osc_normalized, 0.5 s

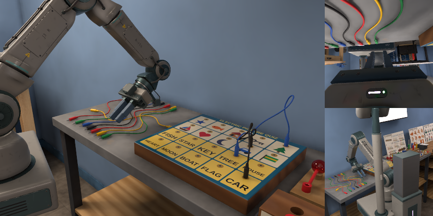R 402 42 884, -80 -15 -58, 19 -98 0, 24. Base. Camera 96 -759 1222, 48 81 -34, 86 -51 0

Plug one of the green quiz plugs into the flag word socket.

[-0.027, 0.029, -0.048, -0.005, 0.021, 0.026, 0.57, 0.000, 0.000, 0.000]
